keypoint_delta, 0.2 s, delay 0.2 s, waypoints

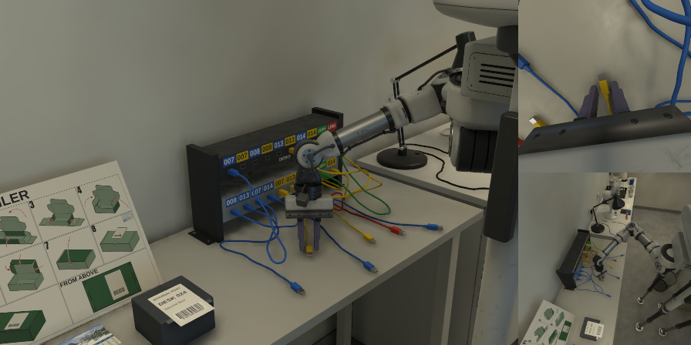R 98 676 1179, -1 98 -20, -100 -1 2, 24. Camera 1457, -1 38 93, 100 3 0

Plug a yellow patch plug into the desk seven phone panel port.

R500505500500500499500500500
